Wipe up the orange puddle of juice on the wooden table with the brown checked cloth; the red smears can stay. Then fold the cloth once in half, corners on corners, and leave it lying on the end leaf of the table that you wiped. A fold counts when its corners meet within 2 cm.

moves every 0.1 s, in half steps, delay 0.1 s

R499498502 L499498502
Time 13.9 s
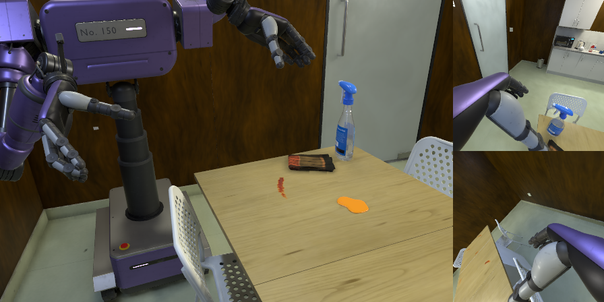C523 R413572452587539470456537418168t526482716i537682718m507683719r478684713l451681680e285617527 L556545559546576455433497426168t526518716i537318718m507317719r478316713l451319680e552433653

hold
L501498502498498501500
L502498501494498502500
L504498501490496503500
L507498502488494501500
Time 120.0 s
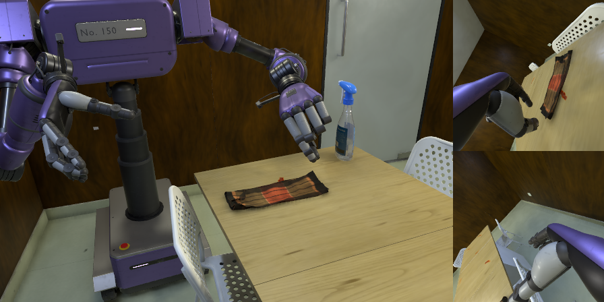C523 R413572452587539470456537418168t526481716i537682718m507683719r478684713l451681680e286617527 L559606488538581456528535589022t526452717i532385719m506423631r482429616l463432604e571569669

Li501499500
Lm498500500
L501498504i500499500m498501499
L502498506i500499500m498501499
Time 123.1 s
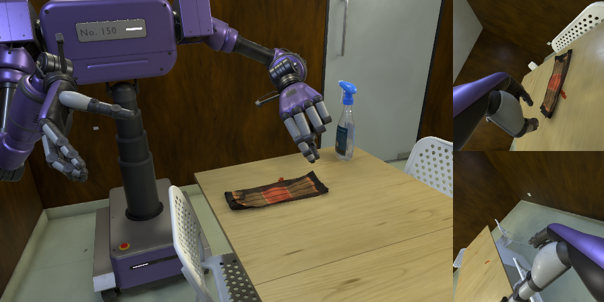C523 R413572452587539470456537418168t526481716i537682718m507683719r478684713l451681680e286617527 L559606488539582457527534590022t526452717i536384719m503424630r482429616l463432604e571569669

hold
hold
hold
hold
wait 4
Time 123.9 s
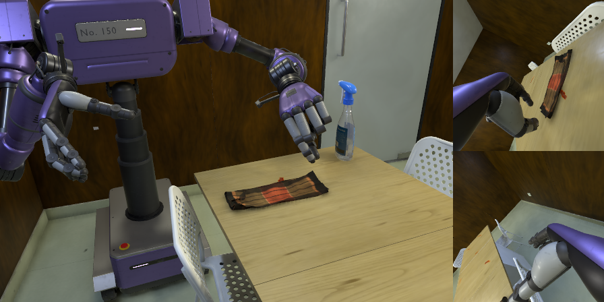C523 R413572452587539470456537418168t526481716i537682718m507683719r478684713l451681680e286617527 L559606488539582457527534590022t526452717i536384719m503424630r482429616l463432604e571569669

hold
hold
hold
hold
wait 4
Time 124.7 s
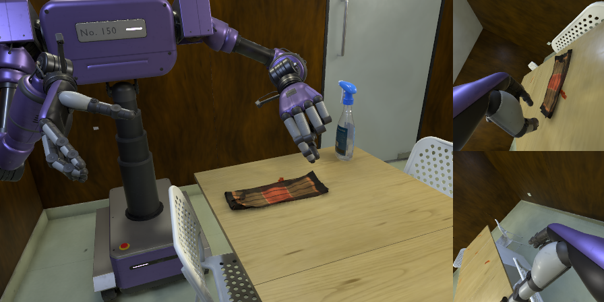C523 R413572452587539470456537418168t526481716i537682718m507683719r478684713l451681680e286617527 L559606488539582457527534590022t526452717i536384719m503424630r482429616l463432604e571569669

hold
hold
hold
hold
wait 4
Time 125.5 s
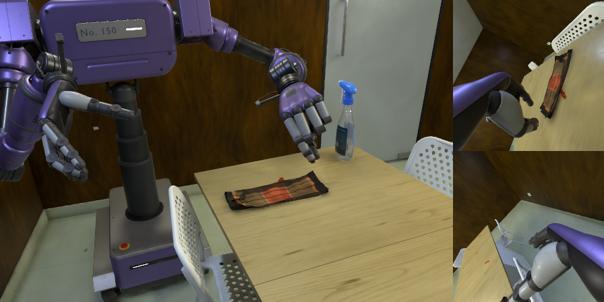C523 R413572452587539470456537418168t526481716i537682718m507683719r478684713l451681680e286617527 L559606488539582457527534590022t526452717i536384719m503424630r482429616l463432604e571569669

hold
hold
hold
hold
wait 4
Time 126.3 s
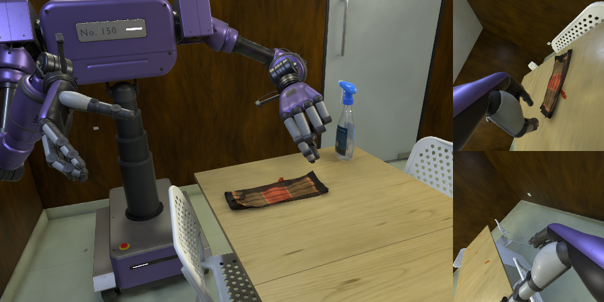C523 R413572452587539470456537418168t526481716i537682718m507683719r478684713l451681680e286617527 L559606488539582457527534590022t526452717i536384719m503424630r482429616l463432604e571569669

hold
hold
hold
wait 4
L498514501509502495500
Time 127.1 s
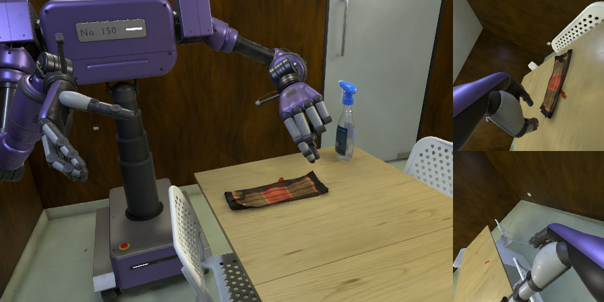C523 R413572452587539470456537418168t526481716i537682718m507683719r478684713l451681680e286617527 L559606488539582457527534590022t526452717i536384719m503424630r482429616l463432604e571569669

L495532497519506493500
L495540495521508492500
L493538498517508495500
L494536500510504499500
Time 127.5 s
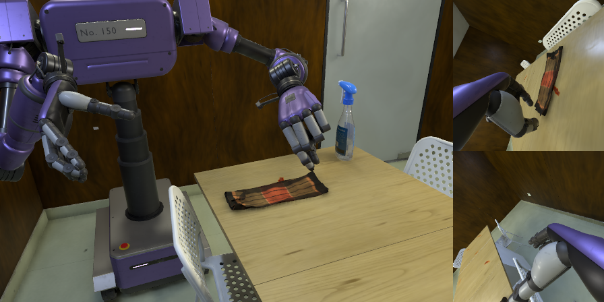C523 R413572452587539470455537419168t526481716i537682718m507683719r478684713l451681680e286617527 L559613488542584466532522592022t526453717i536384719m503424630r482429616l463432604e572569662

L495534497
L495526491
L491508482
L486498479
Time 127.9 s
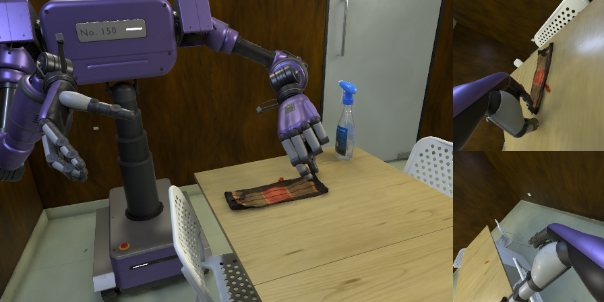C523 R413572452587539470455537418168t526481716i537682718m507683719r478684713l451681680e286617527 L558621487542586469533517593022t526453717i536384719m503424630r482429616l463432604e570571658

L489496484
L496496493i497500500m501500500
Li496500500m502500500
Li495500500m503500500
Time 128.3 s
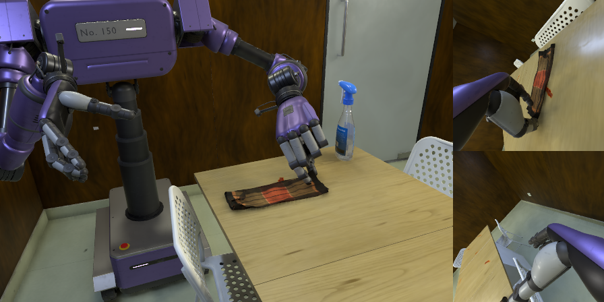C523 R413572452587539470456537418168t526481716i537682718m507683719r478684713l451681680e286617527 L556621483542586469533517593022t526453717i535384719m504424630r482429616l463432604e569574654

Li496501500m503499501
Li497501500
Li497502500m502499501
L499500502
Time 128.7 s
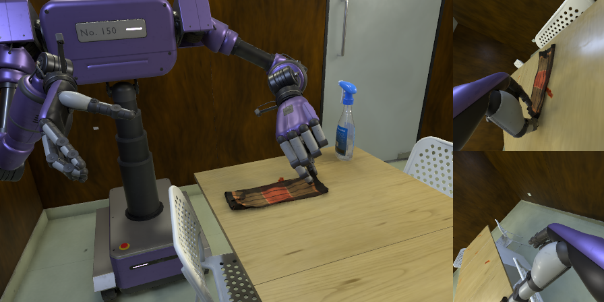C523 R413572452587539470456537418168t526481716i537682718m507683719r478684713l451681680e286617527 L556620483541585469533518593023t526453717i531382720m508424630r482429616l463432604e569574654

Li498502500
hold
L501498502
Li499501499
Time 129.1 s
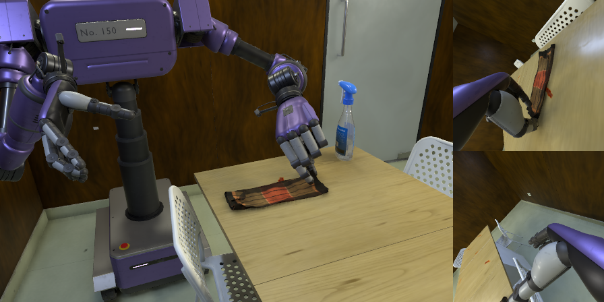C523 R413572452587539470456537418168t526481716i537682718m507683719r478684713l451681680e286617527 L556621483541585469533518593023t526453717i529383720m509424630r482429616l463432604e569574654

hold
L498500501505500496500i498501500m501500500
L499502496515500494500m501500500
L498504492521500492500
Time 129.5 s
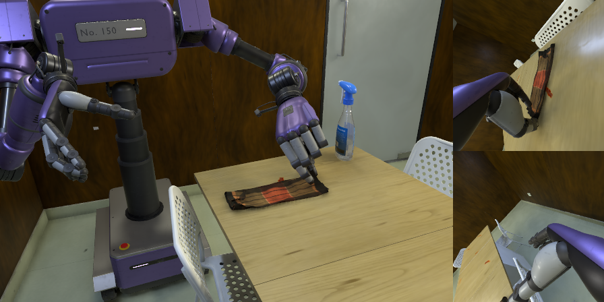C523 R413572453587539470456537418168t526481716i537682718m507683719r478684713l451681680e286617527 L556621483542586470534516593023t526452717i528383719m510424630r482429616l463432604e569575653

L496504493523500492500m501499501
L495500497519500493500
Lt501500501
hold
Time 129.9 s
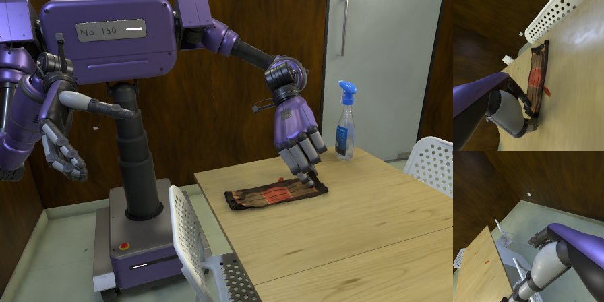C523 R413572452587539470455537418168t526481716i537682718m507683719r478684713l451681680e286617527 L556622482548586484534499594023t526452717i527383720m511424630r482429616l463432604e568575640

Li499501499
hold
Lt500495500i500506500
L501498502t501494499i501505500m499500499r500500499l501500499
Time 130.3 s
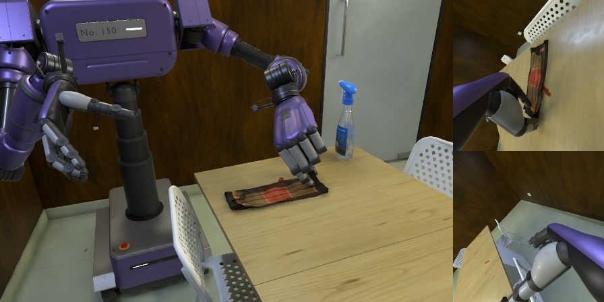C523 R413572452587539470456537418168t526481716i537682718m507683719r478684713l451681680e286617527 L556622482548587484534498594022t526452718i526384719m511424630r482429616l463432604e568575640

Lt501489497i501509498m500501494r500500495l501499496
Lt501485496i502513496l501499495
Li501511497m500501494r500500495l501499496
Lm500500494r500499495l501499496
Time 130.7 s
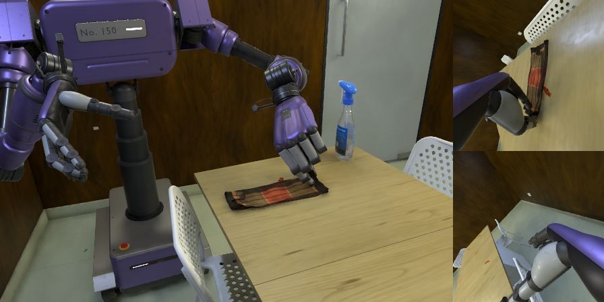C523 R413572452587539470456537418168t526481716i537682718m507683719r478684713l451681680e286617527 L556622482547587484534499594005t527441716i528394717m511424626r483429612l463431601e568575640

Lm500500494r500499495l501499496
Lt500498500i500502500m500500495r500499495l501499496
Lm500500495r500499495l500499496
Lt500498500i500502500m500500495r500499495l500499496
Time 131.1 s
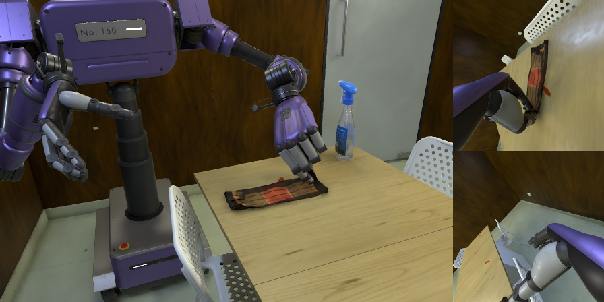C523 R413572452587539470456537418168t526481716i537682718m507683719r478684713l451681680e286617527 L556622482547587484534499594000t527433714i529402716m512424618r483429605l463429595e568575640

Lt500497500i500502500m500500495r499499495l500499496
Li500502500m500499495r499499496l500499496
Lt500497500i500502500r499498497l500499497
Lt500497500i500503500m500498497l500499498
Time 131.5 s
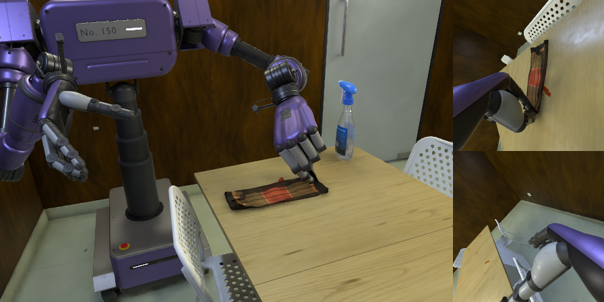C523 R413572452587539470456537418168t526481716i537682718m507683719r478684713l451681680e286617527 L556622482547587484534499594000t527431714i529404716m512424613r482428600l462428591e568575640

Lt500496499r500497498
Lt500495499i500504499
hold
L501496502
